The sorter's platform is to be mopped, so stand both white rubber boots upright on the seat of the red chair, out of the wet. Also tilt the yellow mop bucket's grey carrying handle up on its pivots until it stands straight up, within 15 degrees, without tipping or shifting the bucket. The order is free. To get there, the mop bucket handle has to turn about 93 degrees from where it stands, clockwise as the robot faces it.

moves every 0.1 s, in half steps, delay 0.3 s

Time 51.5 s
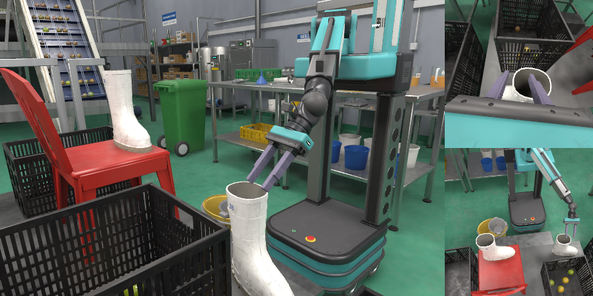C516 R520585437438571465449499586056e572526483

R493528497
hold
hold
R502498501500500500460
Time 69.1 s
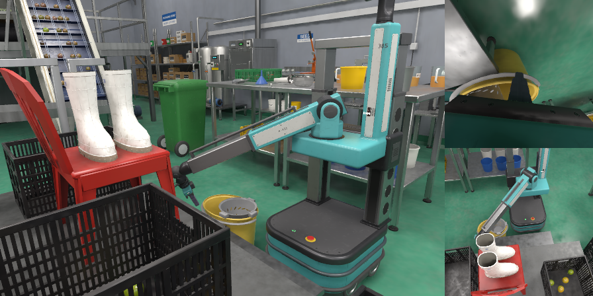C516 R457712665534588533471476593000e456640637

R516514503
R510490502
R504462502
R500440500
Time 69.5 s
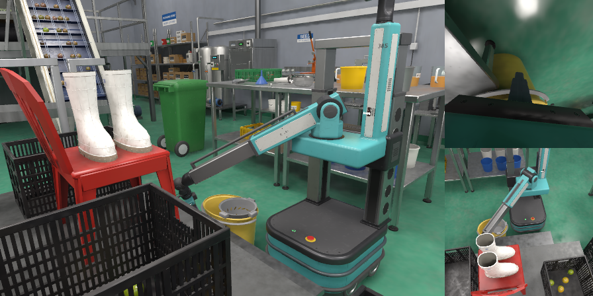C516 R460728665533588533471476593000e458654637

R501430498
R502428501500498500500
R506436505497490507500
R511442510494482513500
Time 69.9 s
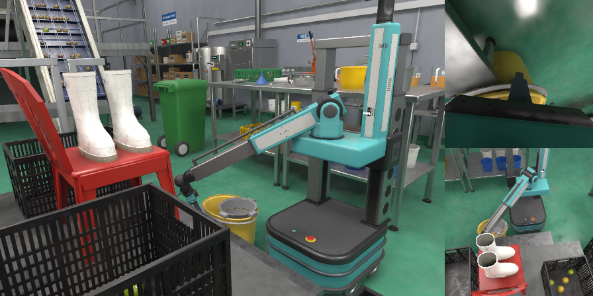C516 R461721666533588533471476593000e460647638

R518448513492476516500
R522454519491474515500
R527458523491476515500
R529464527491476515500
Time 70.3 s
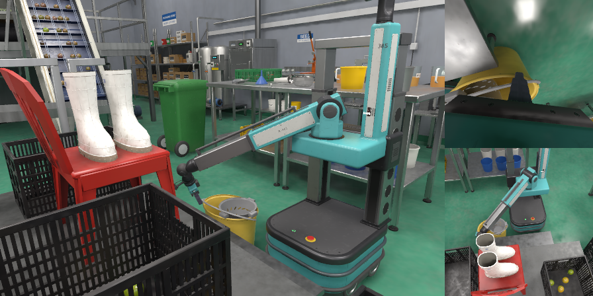C516 R462707667526591533466477591000e466633638

R535472529489474515500
R536480532487474514500
R536484532488476512500
R536488532488476512500
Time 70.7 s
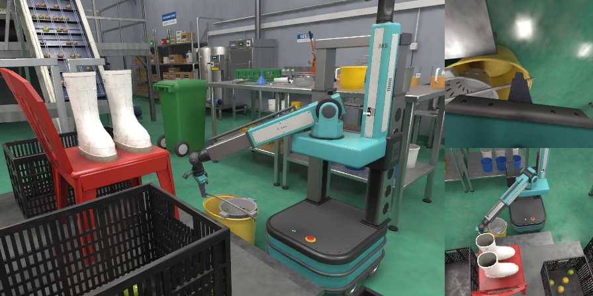C516 R468698671509595529452478585000e484621644

R536494532487474514500
R534500531486476511500
R521502521493486506500
hold
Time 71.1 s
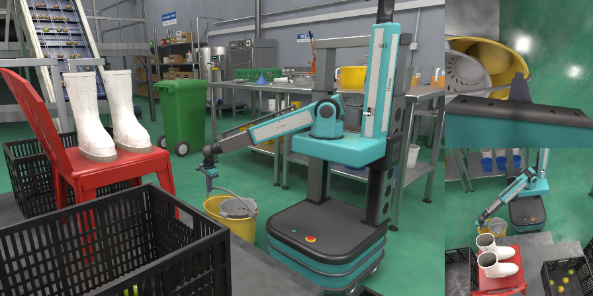C516 R476694678494598520438480576000e501616654

R500500500500500500500
hold
hold
R490484489
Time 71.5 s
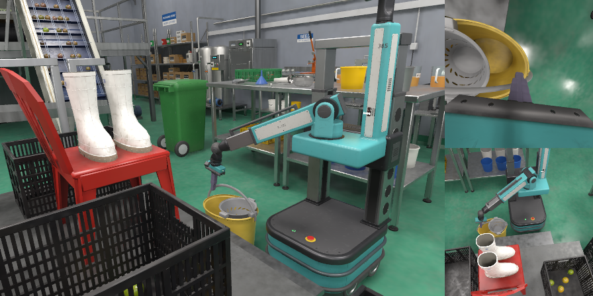C516 R480694682487598513431481570000e510615662

R480462477500500500540
R476438476500500500540
R479422479498500499540
R483414484498500499540
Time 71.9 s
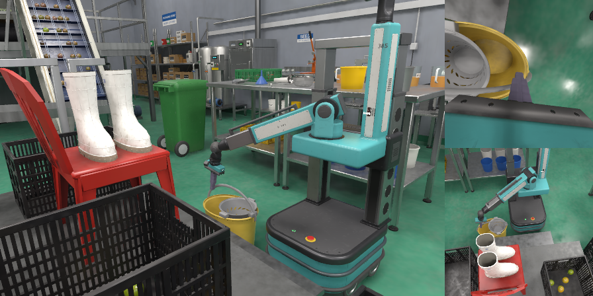C516 R479691681487598513431481570000e509614661

R488412488500500500540
R490414489500500500540
R491414491500500500540
R493414492500500500540
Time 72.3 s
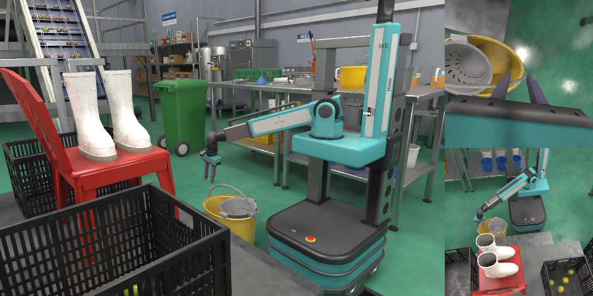C516 R475674677487598513431482570055e506600658

R494420493500500500524
R495450496
hold
R499500502
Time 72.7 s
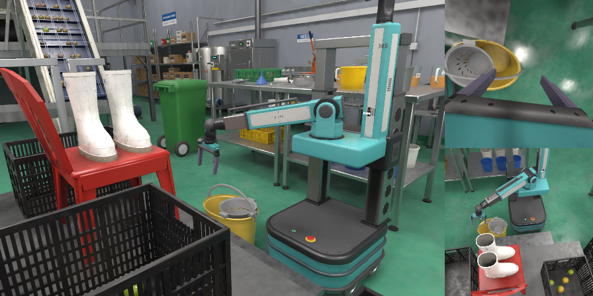C516 R473655675487598513431482570128e505584656

hold
R500500500
hold
hold
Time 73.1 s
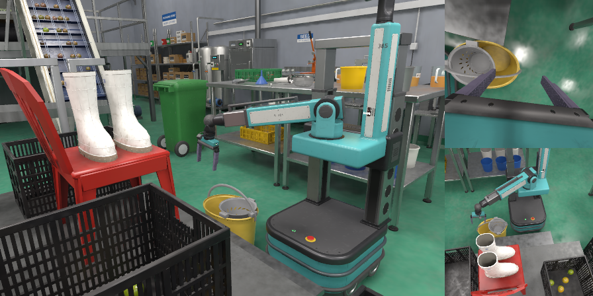C516 R473651675487598513431482570128e504579655

hold
hold
hold
hold
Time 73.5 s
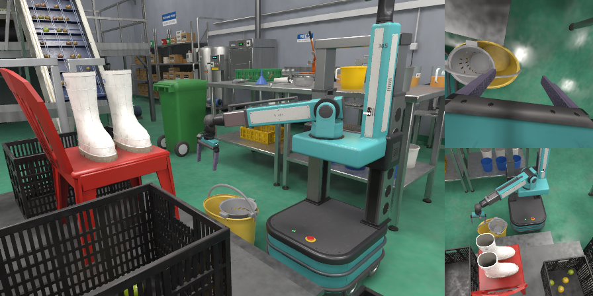C516 R473651675487598513431482570128e504579655

hold
hold
hold
hold
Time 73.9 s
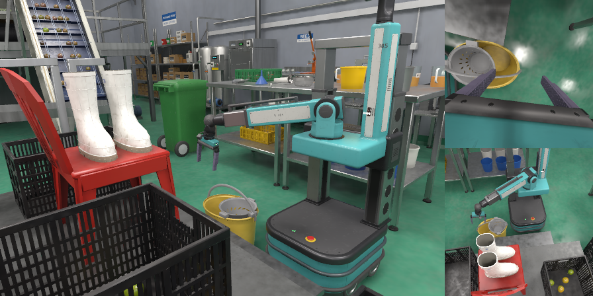C516 R473651675487598513431482570128e504579655

done
